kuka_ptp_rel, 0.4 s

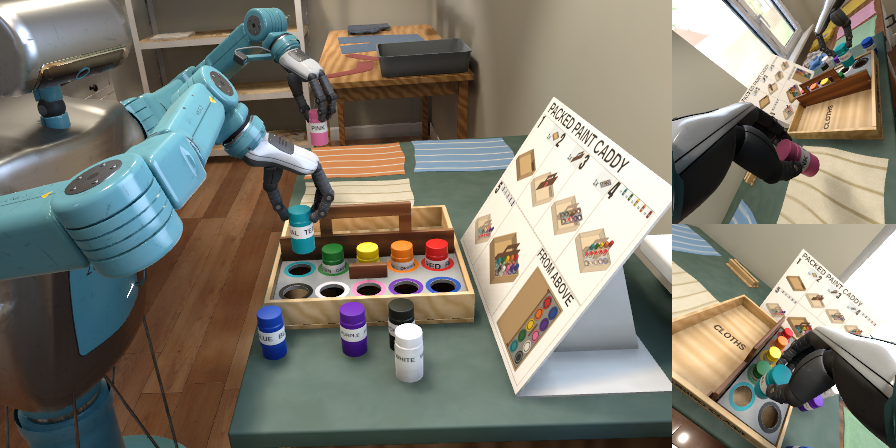R joints 120 18 -80 114 69 -88 88, 498 31 156, -1 13 -99, 98 19 2, 29, tips 15 24 124, 21 67 125, 4 68 125. L joints 135 97 -84 118 111 -73 -12, 457 382 211, 20 -8 -98, -79 58 -20, 30, tips 15 -23 124, 21 -67 125, 4 -68 126. Torso joints 137. Base. Camera 719 -767 518, -19 89 -42, 98 17 -7

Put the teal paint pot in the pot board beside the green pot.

R: PTP_REL {A1 -2.71, A2 -2.20, A3 -2.65, A4 2.50, A5 -4.20, A6 0.00, A7 4.66}
R: GRIP(13.8)
R: SET_thumb({thumb_x -1.0, thumb_y 0.2, thumb_z -0.2})
L: GRIP(14.6)
